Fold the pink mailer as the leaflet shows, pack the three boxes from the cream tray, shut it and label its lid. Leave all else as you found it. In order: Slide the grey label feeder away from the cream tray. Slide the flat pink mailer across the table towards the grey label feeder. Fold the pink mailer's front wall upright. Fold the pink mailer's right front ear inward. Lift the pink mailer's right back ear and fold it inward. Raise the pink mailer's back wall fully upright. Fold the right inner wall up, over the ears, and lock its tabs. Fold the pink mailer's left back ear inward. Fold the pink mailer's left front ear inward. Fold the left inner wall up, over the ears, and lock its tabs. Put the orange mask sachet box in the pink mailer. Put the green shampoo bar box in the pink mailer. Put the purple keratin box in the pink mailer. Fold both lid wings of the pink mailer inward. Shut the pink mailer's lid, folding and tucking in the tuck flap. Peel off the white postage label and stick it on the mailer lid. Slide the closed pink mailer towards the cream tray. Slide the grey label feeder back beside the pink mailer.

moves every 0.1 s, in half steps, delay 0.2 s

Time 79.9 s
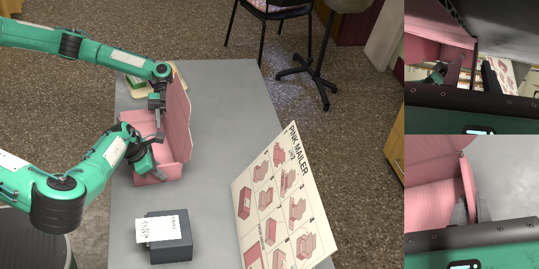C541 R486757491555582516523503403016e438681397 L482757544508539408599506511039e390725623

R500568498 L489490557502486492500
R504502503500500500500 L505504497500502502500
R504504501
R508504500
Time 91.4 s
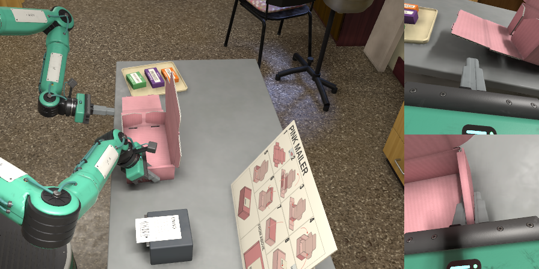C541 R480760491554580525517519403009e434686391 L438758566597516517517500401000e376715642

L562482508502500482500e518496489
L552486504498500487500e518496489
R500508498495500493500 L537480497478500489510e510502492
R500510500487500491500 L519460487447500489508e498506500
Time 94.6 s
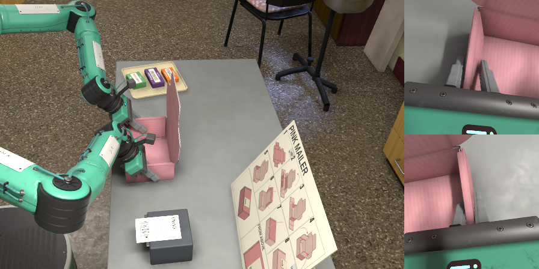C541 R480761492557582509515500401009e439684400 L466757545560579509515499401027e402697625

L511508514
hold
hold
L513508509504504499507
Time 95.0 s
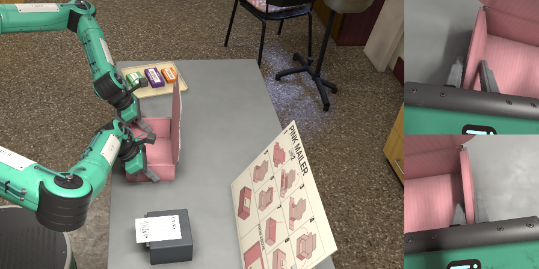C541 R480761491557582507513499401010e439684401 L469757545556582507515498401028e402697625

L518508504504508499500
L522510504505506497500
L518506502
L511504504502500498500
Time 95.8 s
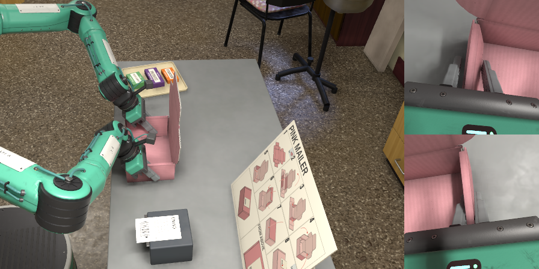C541 R480761492557582510516501401010e439684400 L473759546557582505510499401035e402697625

R499510494501502494500 L501500506
R499510494501502494500
L499500506
L498504508
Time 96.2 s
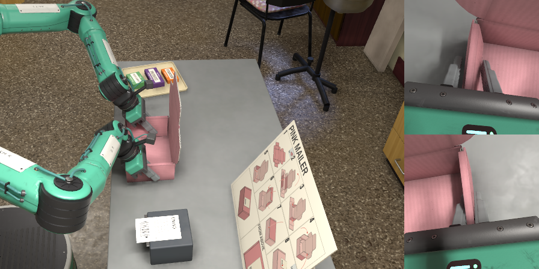C541 R480761492557582509514501401009e439685400 L473759546557582504510498401023e402697625

hold
hold
hold
hold
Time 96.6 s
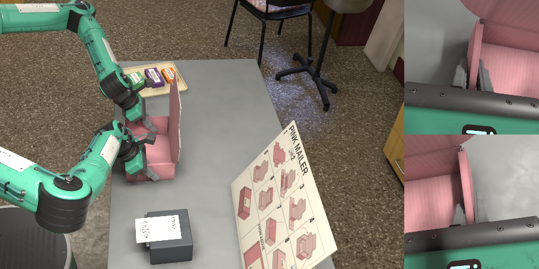C541 R480761492557582509514501401009e439685400 L473759546557582503511496401015e401697626

L500502500508500500510
hold
hold
L498500500
L498500502502500498492
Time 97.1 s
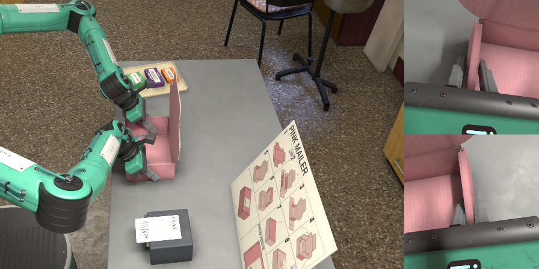C541 R480761492557582508514501401009e439685400 L473760546557582505510499401025e402697625

hold
L499500504502498500481
L500500502
hold
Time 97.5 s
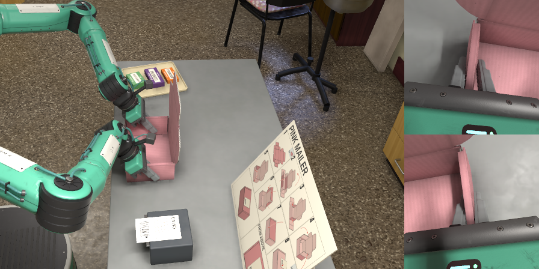C541 R480761492557582509514501401009e439685400 L473759547557582505511499401013e402697625

hold
hold
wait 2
L498496498
Le499494504
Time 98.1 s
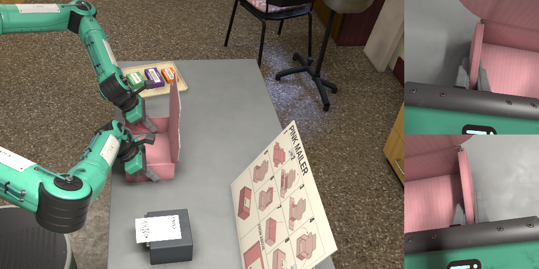C541 R480761492557582508513501401009e439685400 L473760547557582507512501401008e402697625

hold
hold
hold
hold
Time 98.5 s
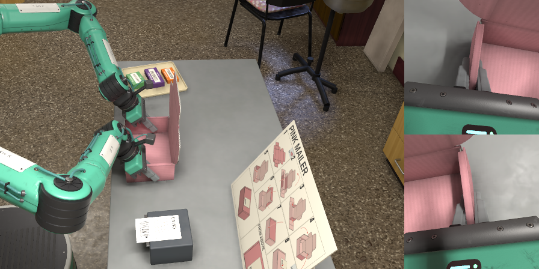C541 R480761492557582509513501401009e439685400 L473759547557582508512501401008e403696625

hold
L499498496
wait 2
L499504496498502500508
L496510497
L495514497
L495516497498502500508
L495522497
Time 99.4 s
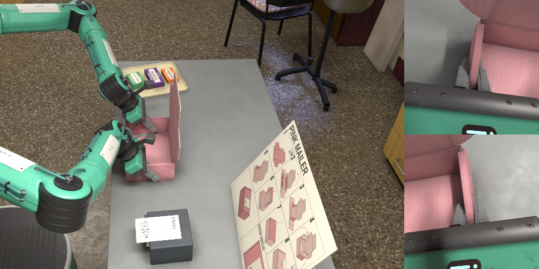C541 R480761492557582508513500401009e439685400 L473760547557582507512500401009e402697625

L495526497
L495532497
L495536497
L495540497500502500508
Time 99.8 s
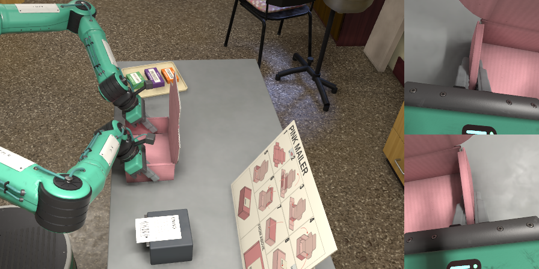C541 R480761492557582508513500401009e439685400 L473760547557582507512500401009e402697625

L495544497
hold
L495542497
hold
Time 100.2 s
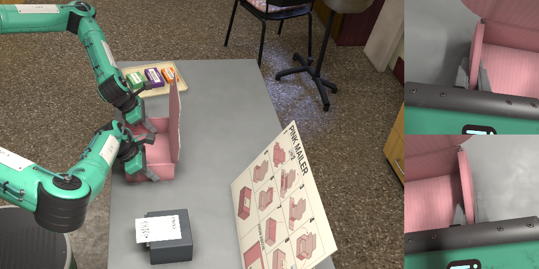C541 R480761492557582508513500401009e439685401 L473761547558581507512500401010e402698624

hold
L495522497
L495508497e500496502
L495504497
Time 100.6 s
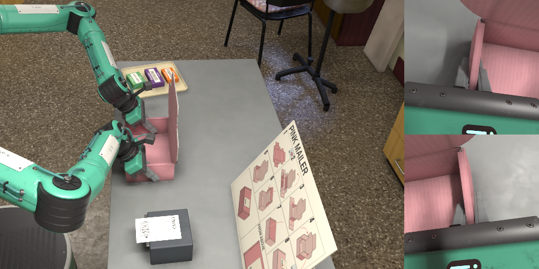C541 R480761492557582508513500401009e439685401 L473761547558581507512501401009e402698624

hold
hold
R503510496503498495510 L495504497500502502510
R503510496503498495505
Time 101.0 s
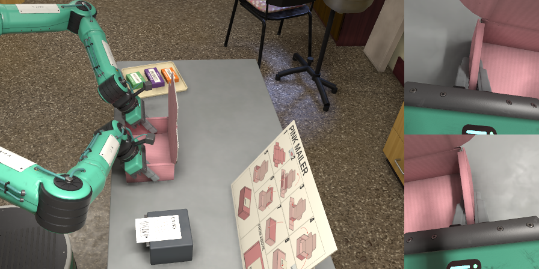C541 R480761492557582508513500401009e439685400 L473761547558581507512500401009e402697625

L498502498
R501510496
hold
L498502500500500500492
hold
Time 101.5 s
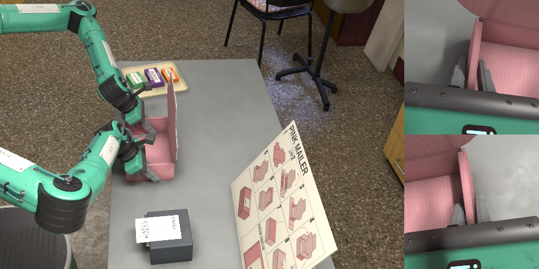C541 R480761492557581509514501401014e439685400 L473761546557582506511500401019e402697625

hold
R501508496499500496508 L498500498500502498510
hold
R503508496
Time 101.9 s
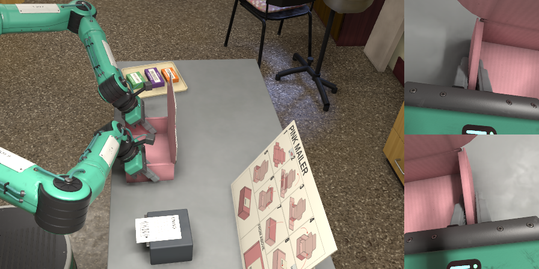C541 R480761492557582509514501401014e439685400 L473761547557582507511500401018e402697625

L498500500500500500500
R501502496501500494504 L498494500500500500504
R499492496 L496482499
R493470495501500496500e499482496 L490458500
